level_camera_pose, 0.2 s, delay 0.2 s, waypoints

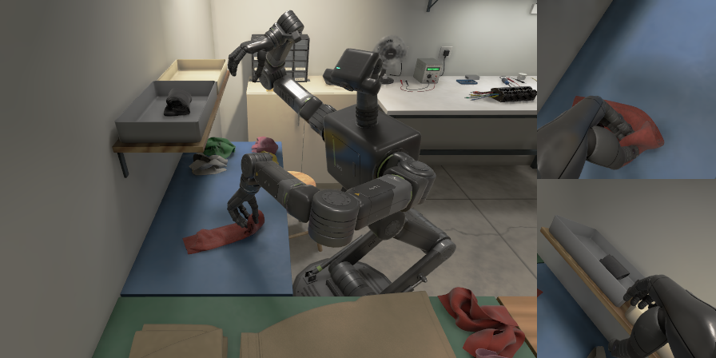R -80 317 1116, -36 92 -16, -85 -39 -36, 62, tips 15 8 124, 21 85 125, 4 85 125, -12 86 121, -27 88 110. L -60 689 816, 31 95 -11, 88 -33 -35, 8, tips 14 -29 126, 21 -52 126, 4 -51 126, -12 -47 122, -28 -49 109. Base. Camera 1538, 0 55 84, 100 0 0
R480579529464592484415461464062t500500500i500500500m500500500r500500500l500500500 L485672454531595489588467465008t500500500i500500500m500500500r500500500l500500500 B500500500

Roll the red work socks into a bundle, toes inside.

R480579529464592485415461464062i500501499m500500501l500500499 L490671455539592495591461487000t502476493i499510496m501504497l500499500
